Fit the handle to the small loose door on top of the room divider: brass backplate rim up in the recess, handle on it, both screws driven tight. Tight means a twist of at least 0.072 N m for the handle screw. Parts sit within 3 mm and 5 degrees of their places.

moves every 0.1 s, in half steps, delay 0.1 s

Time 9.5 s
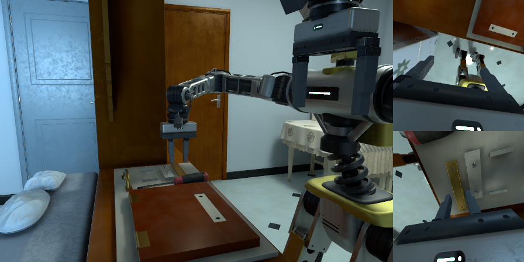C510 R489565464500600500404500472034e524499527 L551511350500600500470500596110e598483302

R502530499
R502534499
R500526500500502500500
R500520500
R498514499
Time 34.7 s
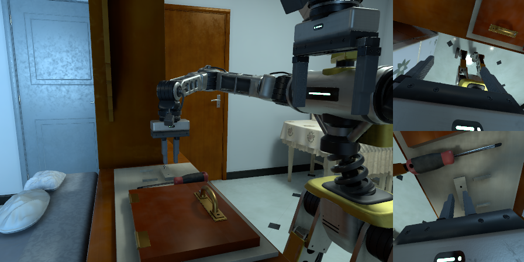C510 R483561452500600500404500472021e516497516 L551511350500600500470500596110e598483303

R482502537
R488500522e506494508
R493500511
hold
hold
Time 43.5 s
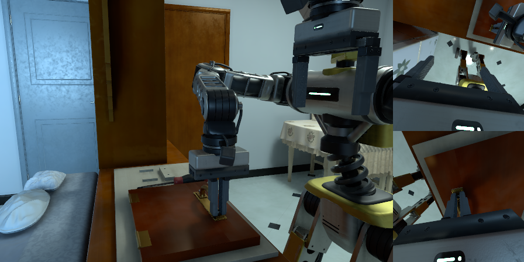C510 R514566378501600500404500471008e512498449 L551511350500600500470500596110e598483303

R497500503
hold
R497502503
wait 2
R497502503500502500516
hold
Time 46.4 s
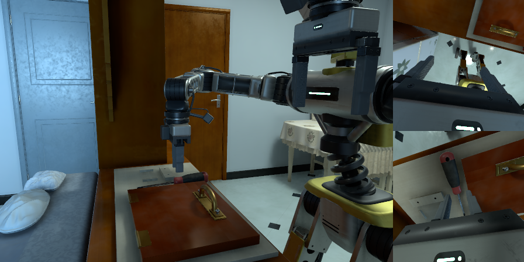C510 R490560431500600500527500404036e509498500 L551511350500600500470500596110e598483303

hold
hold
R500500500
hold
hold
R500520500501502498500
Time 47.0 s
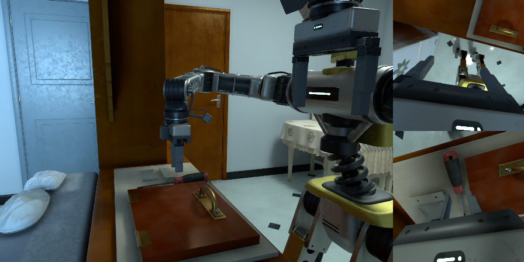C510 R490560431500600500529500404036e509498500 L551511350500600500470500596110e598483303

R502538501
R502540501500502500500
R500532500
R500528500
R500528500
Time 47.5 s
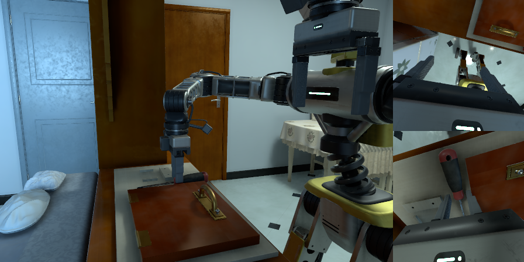C510 R490568431500600500528500404036e509502500 L551511350500600500470500596110e597483303

R500518500
hold
hold
R500500500500500500464
hold
hold
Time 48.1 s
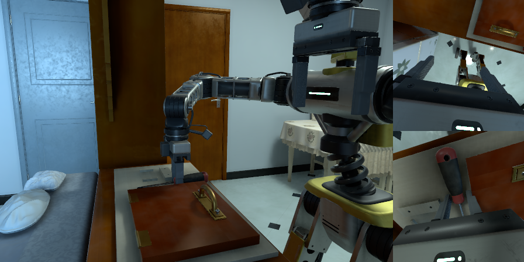C510 R490572431500600500528500404031e509504499 L551511350500600500470500596110e598483303

hold
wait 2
R500476500
R500452500
R504438499499508496500
R506440500501518490500e502470499
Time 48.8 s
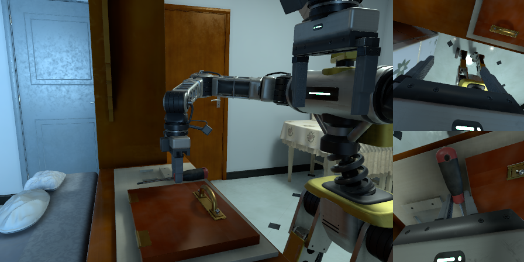C510 R490567431500600500528500404026e509502500 L551511350500600500470500596110e597483303

R511446499502528486500
R516454496501536482500 L498500501501498498460
R520460495500546477500 L491496512502486492460
R522464494499554473500 L481494526506472487460
R522466494499556473500 L472490542509458484480
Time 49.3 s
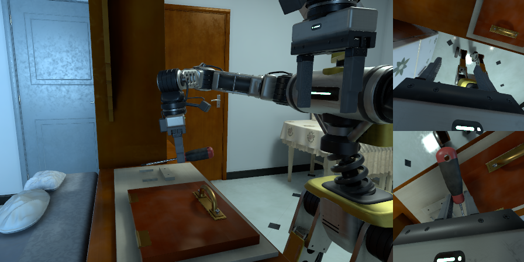C510 R494553430514599498499498400026e509496499 L550510351502600501466500594070e596482303

R521468491497556474500 L466488549511450480500
R522470489492556475500 L463486554514446479500e455474529
R520472489488556474500e514500535 L460486556518446480500e464476528
R520470489484556475500 L460484556519446482500
R518468488483556479500 L458486555521444485500
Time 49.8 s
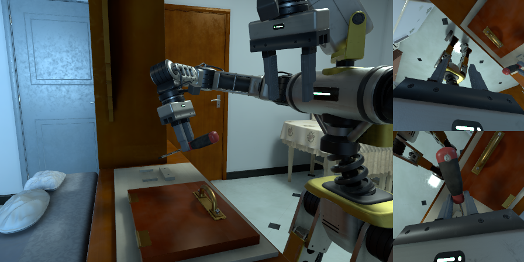C510 R499544428533592480448500415026e511496504 L540507364517597517428500570050e584476310

R516470486480556480500 L458486555522444487500
R514470485480556482500 L456486555523446490500
R512470487479552486500 L454484556525446492500
R509472490478548490500 L452484556526446495500
R506480493484536491500 L452488557527446499500e502496501
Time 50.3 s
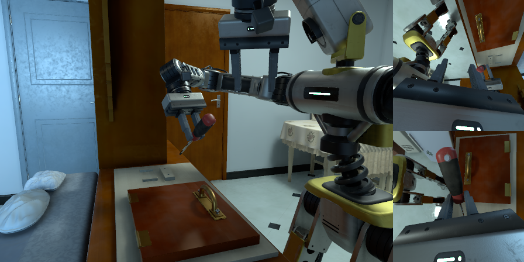C510 R503536424529580447413500452026e518498518 L529503379512589545403500525050e578475314

R503486495489524495500 L449494561527446501500
L449504565524450502500
L451516568522456504500
R500500500500500500500 L459532568516468502500
L469546562510480503500
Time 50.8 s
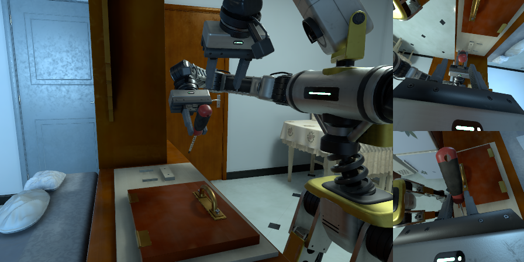C510 R504533423521573435405500470026e522499524 L515503396486576564402500478050e576475315

L478546550e473496522
L488538536
L495520519
L498508506500500500500
hold
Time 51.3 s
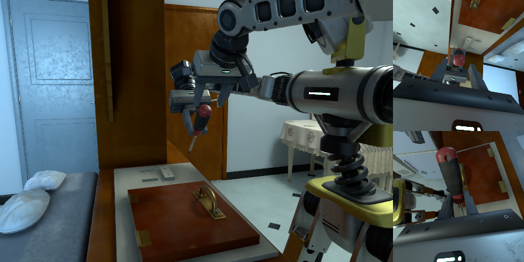C510 R504533423521573435405500470026e522499524 L509513408479573565405500470050e570475319

hold
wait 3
L496516514
L490532528
L487544540
L487544540
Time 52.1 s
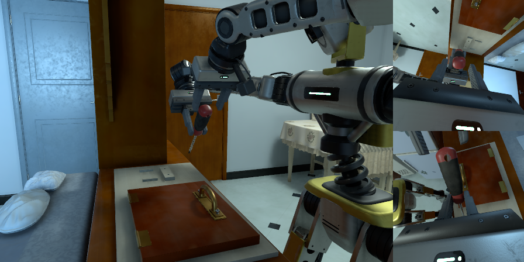C510 R505533423521573435405500470026e522499524 L509516411480573565405500470050e568475321

L489540534
L491530527
L494518515
L498506506
hold
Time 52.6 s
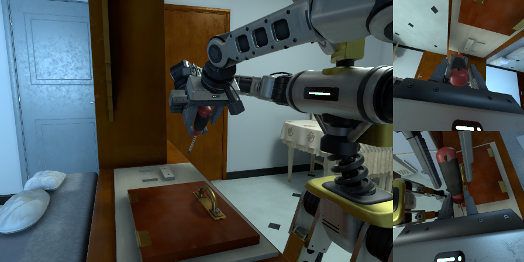C510 R504533423521573435405500470026e522499524 L506525419480573565405500470050e561477326

hold
L500498500500500500460
L500500500500500500460
L500500500500500500467
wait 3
R500500500500500500519
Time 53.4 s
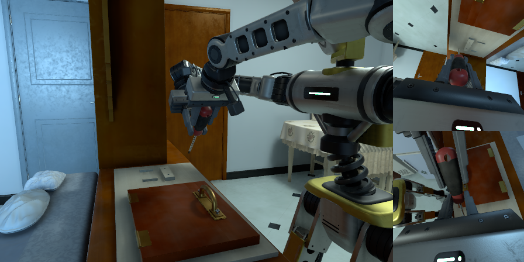C510 R504533423521573435405500470026e522499524 L506525419479573565405500470033e561477326

hold
hold
hold
R498492508
R494476523
R491462535e518488519
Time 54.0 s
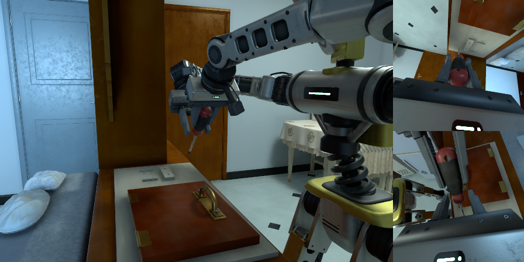C510 R504532424521573435405500470045e522499525 L506526419479573565405500470033e561477327

R489458541e520486520
R491468541
R497486536
R502502530 L499498498498494499500
R506514522 L493498494492482498500
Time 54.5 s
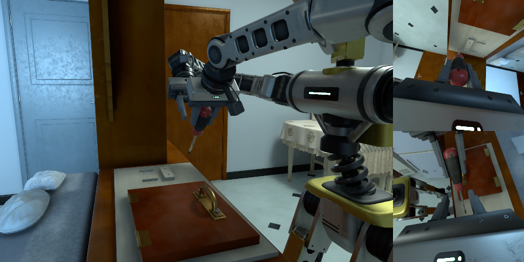C510 R502524434521573435405500470045e527498530 L506525419479573565405500470033e561477327

R507520519 L490500491487468494500
R507522519498502499500 L488500491482456491500
R504526516494504498500 L487500486479448486500e522412572
R503532511488504497500 L486500484477444484500e521420582
R499540504481506495500 L486498482478442482500
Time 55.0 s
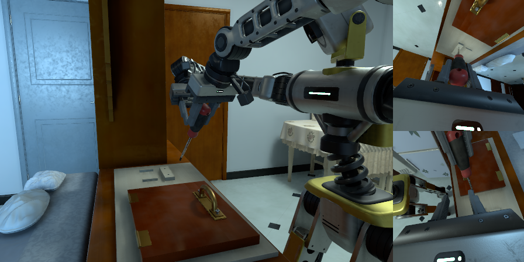C510 R504529439520572433404500471045e532501535 L503526417467582546419501441033e565461337

R497546495475510493500 L488498484482444481500
R494550490471512492500 L492498485485444479500
R492550490469512492500 L493498486488444476500
R492548492471510494500 L493498488490444475500
R493540494474510495500 L493498488492444475500
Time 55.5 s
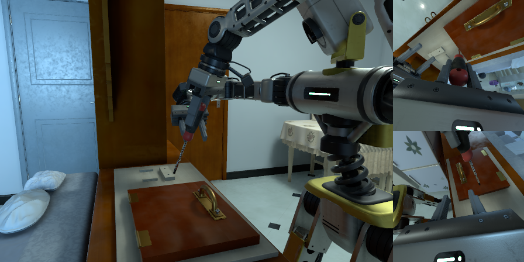C510 R503542438518553417402500479045e538508540 L500525412469594514460500408033e566450357

R497526497482508497500 L495498488495444474500
R499512498 L496498491497444472500
L498498493500448475500
L497498495501456480500e475524510
L499498498502466484500
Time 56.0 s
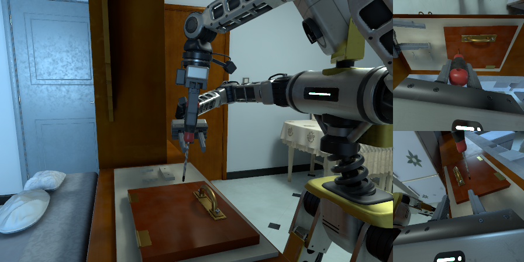C510 R502548437514541410401500485045e540511541 L499525410491600499511500401033e560453368

L499498498503476490500e482516497
L498498499502486494500
hold
hold
hold
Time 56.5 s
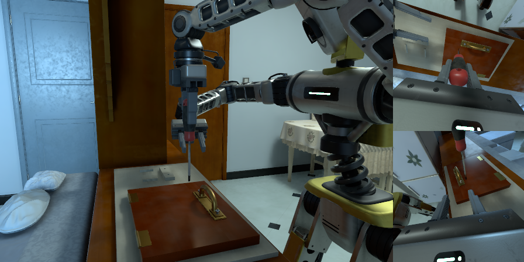C510 R502548437514541410401500484045e539511540 L499524409500600500531500405033e556457368

hold
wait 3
L501500496500460500500e502500494
L502500492500420500500
L503502490500404500500e504496493
L502500492500402500500e503498490
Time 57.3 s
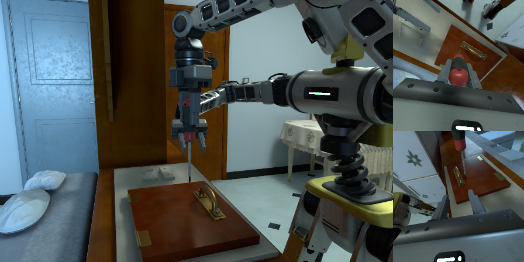C510 R502548437514541410401500484045e539511540 L499524408500600500564500423033e557457368

R500500500 L502502492500402500500e502498492
L502500492500402500500e504498493
L502500492500404500500e505496495
L502500492500410500500e506494500
L501500496500442500500e504496499
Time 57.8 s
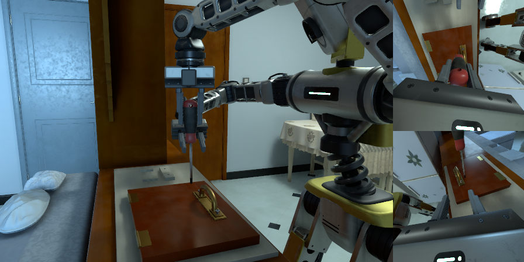C510 R502548437514541410401500484045e539511540 L499525406500600500600500502033e558456366

hold
L500500500
L500500500500500500500
hold
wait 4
L519504497
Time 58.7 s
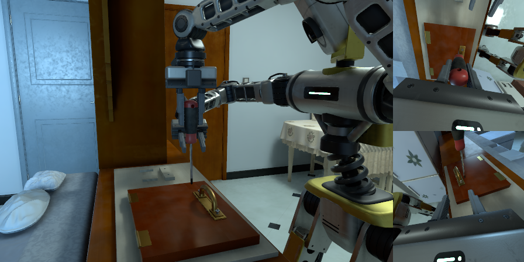C510 R502548437514541410401500484045e539511540 L500525406500600500598500519033e558456366

L535510493
L528510495
L511510499
L500514500
L498516499500508500500
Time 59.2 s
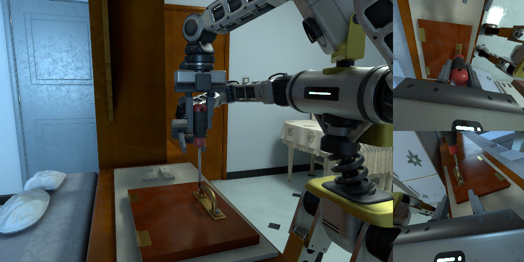C510 R502548437514541410401500484045e539511540 L505527405500600500598500519033e561453364

L500510500500548500500
L501506502500592500500
L502504501500612500500
L502506501500616500500
L502506501500618500500
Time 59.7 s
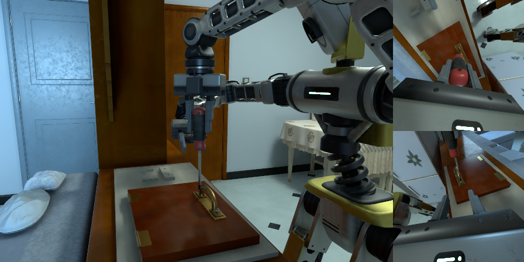C510 R502548437514541410401500484045e539511540 L505529405500600500589500454033e558457359

L502506501498618499500
L502506499499618498500
L502506499501618498500e489526480
L503506497501618498500
L503506497498618499500
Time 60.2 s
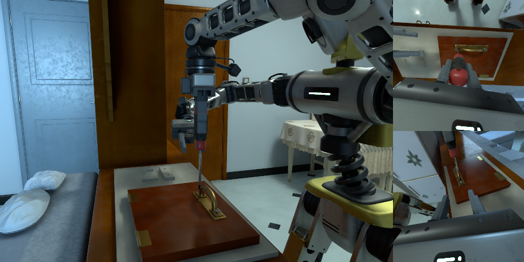C510 R502548437514541410401500484045e539511540 L505529405500600500500500400033e554464353

L503506497499618498500
L501506496499618498500
L501506496499618498500e489524489
L501504496499618498500
L501506496498618499500
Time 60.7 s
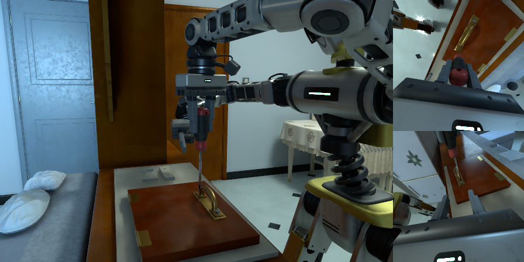C510 R502547437514541410401500484045e539511541 L506529405500600500411500454033e551471348

L499506496498618499500
L499504496499618498500
L497504495499618498500e493520496
L499504498498618499500
L499504498498618499500
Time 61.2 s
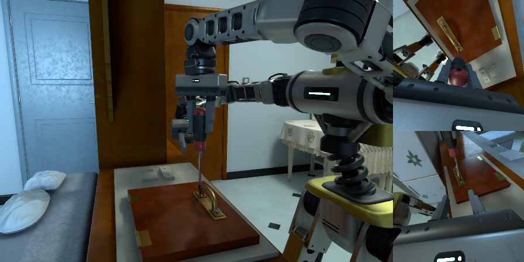C510 R502548437514541410401500484045e539511540 L505529404500600501418500557033e548478346

L497504497498618499500
L496504499498610499500
L498504499498568499500
L498504499498526499500
hold
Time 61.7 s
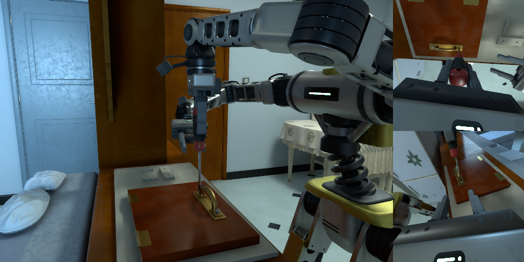C510 R502548437514541410401500484045e539511540 L505529404500600500489500599033e546483346

hold
L501496498500482500500e504488501
L501490498500458500500
L502490501498428501500
L504496501500402500500
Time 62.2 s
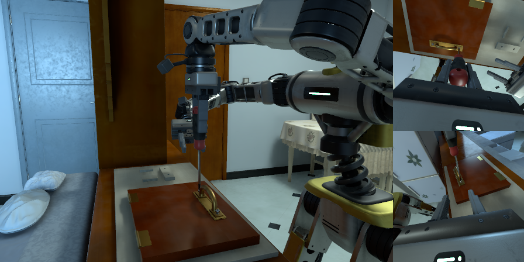C510 R502548437514541410401500484045e539511540 L505528404500600500469500595033e547481346

L502498501500390500500
L500498500500388500500e510478503
L501498502499386502500
L501500502499386502500
L502500501502388501500
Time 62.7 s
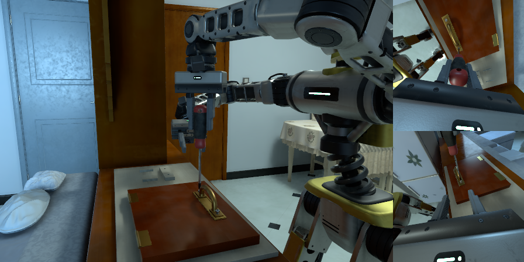C510 R502548437514541410401500484045e539511541 L505528404500600499403500523033e549476347

L501500502502388501500e511476507
L499498502500386500500
L499498502500386500500
L499500502499386502500
L499500502499388502500e512472516
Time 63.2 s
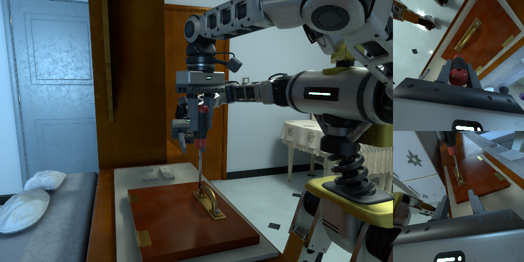C510 R502548437514541410401500484045e539511541 L505528405500600500432500427033e551470349

L499500502500388500500
L498500501500386500500
L498500499500386500500
L498498499500388500500
L498498499500388500500e517470523
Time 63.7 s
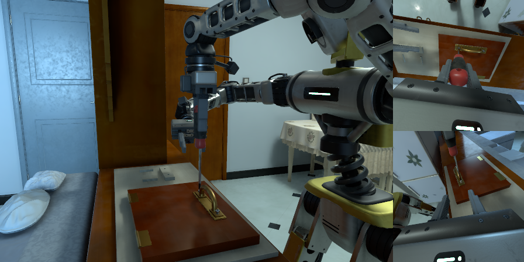C510 R502548437514541410401500484045e539511541 L505528405500600500530500405033e554464353

L498500499499386502500
L498500499499386502500
L498502499500388500500
L499506498500388500500
L501510498500402500500
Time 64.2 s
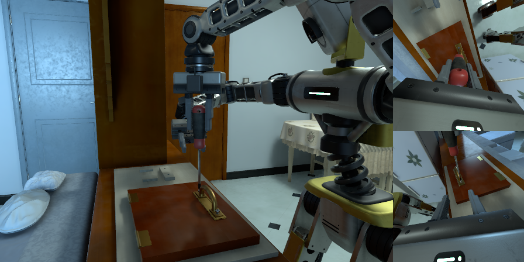C510 R502548437514541410401500484045e539511540 L504528405500600500598500479033e558457360

L500508500500482500500
L500506500500568500500
L502504501500610500500
L502504501500618500500
L502504501498620499500e485524477
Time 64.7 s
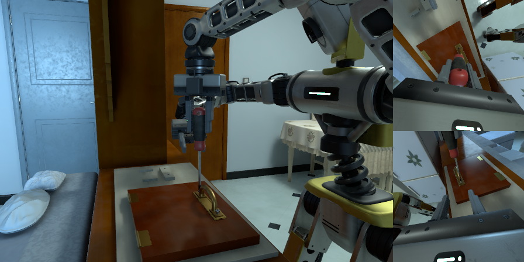C510 R502548437514541410401500484045e539511540 L505529405500600500589500454033e558458359

L502504501498620499500
L502504499501620498500
L501504498501620498500
L501504496501620498500
L503504497498620499500e488526482
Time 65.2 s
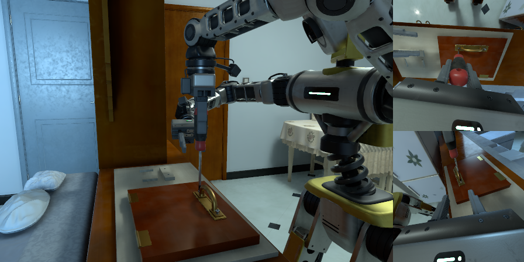C510 R502548437514541410401500484045e539511540 L505529405500600500501500400033e554465353

L503504497498620499500
L501504496499620498500
L499504496499620498500e489526489
L499504496499620498500
L501504496498618499500
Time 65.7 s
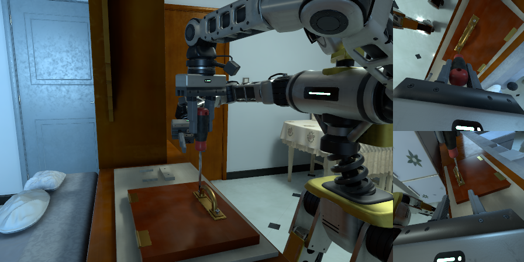C510 R502548437514541410401500484045e539511540 L505529405500600500411500454033e551471349

L499504496500618500500
L499504496499620498500e492524492
L497504497499620498500
L497504497498620499500
L497504497500620500500
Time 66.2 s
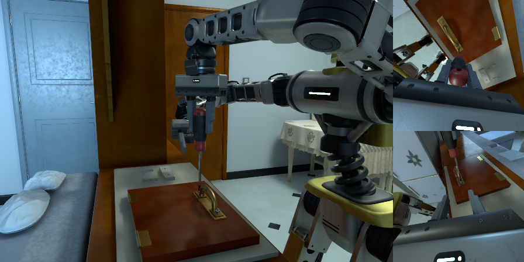C510 R502548437514541410401500484045e539511540 L505529404500600500418500557033e548477347

L497504497500620500500e495516497
L496504499498612499500
L498504499498570499500
L499504498500526500500
L499504498500506500500
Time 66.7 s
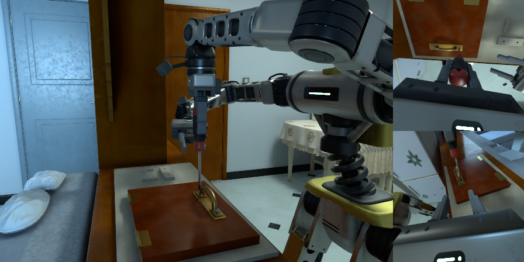C510 R502548437514541410401500484045e539511540 L505529404500600500488500599033e547482346

hold
L498502499500498500500
L501496498500484500500
L501490498500462500500
L501490498500430500500
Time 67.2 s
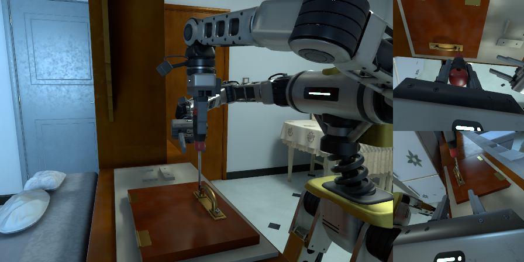C510 R502548437514541410401500484045e539511541 L505529404500600500480500598033e547481346

L502494501500402500500
L501498502499390502500
L502500501499388502500e509476505
L502500501500388500500
L501498502502386501500
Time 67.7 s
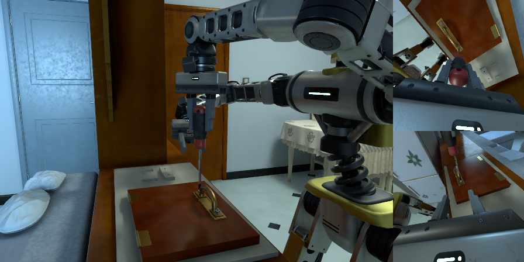C510 R502548437514541410401500484045e539511541 L505528404500600500410500543033e548477347

L499498502502386501500
L500500500500386500500e510474509
L499500502500388500500
L499500502499388502500
L499500502499386502500
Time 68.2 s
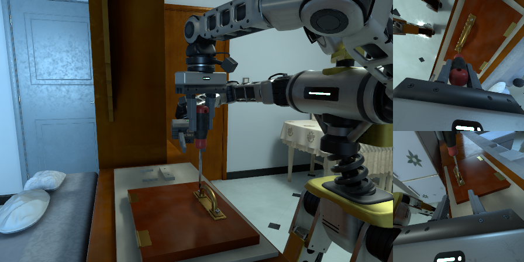C510 R502548437514541410401500484045e539511541 L505528405500600500418500443033e551471349

L499498502500386500500
L499498502500386500500e512472518
L498500501500388500500
L498500499500388500500
L498500499500386500500
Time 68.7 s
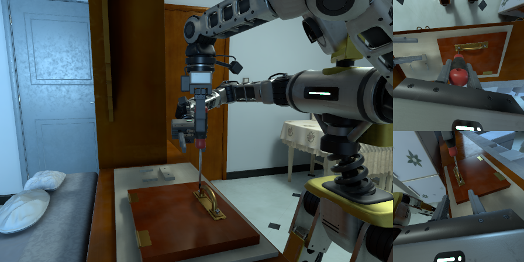C510 R502548437514541410401500484045e539511540 L505528405500600500509500400033e554465353

L498498499499386502500e517472523
L498498499499388502500
L498498499500388500500
L498500499500386500500
L499506498500386500500
